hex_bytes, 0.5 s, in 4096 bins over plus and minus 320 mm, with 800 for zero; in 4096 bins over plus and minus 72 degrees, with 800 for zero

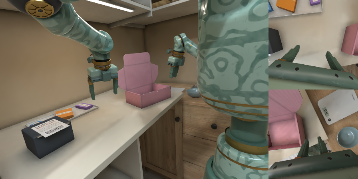R 232 159 884, -19 96 20, 77 2 64, 30. L -145 155 584, -12 97 23, 85 -1 52, 90. Base. Camera 1145, -2 25 97, 100 10 0

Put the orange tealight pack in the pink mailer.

800800800800800800B968008008008008008002DC89B8D4686
